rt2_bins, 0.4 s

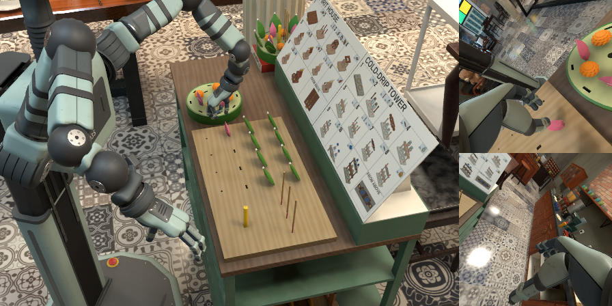R 443 -331 438, 0 0 -100, 100 0 0, 81, tips 13 -10 103, 18 89 104, 3 90 105, -11 90 102. L 320 450 111, 16 9 -98, 86 47 19, 24, tips 13 -21 104, 20 -57 106, 5 -58 105, -8 -34 55. Base. Camera 695 -876 1214, -18 71 -68, 97 24 -2

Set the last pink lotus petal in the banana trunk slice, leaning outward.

0 128 128 128 128 128 128 0 128 128 128 128 128 128 128 128 128 128 128 128 136 121 123 130 128 123 178 128 128 128 128 128 128 128 128 128 128 128 128 128 128 128
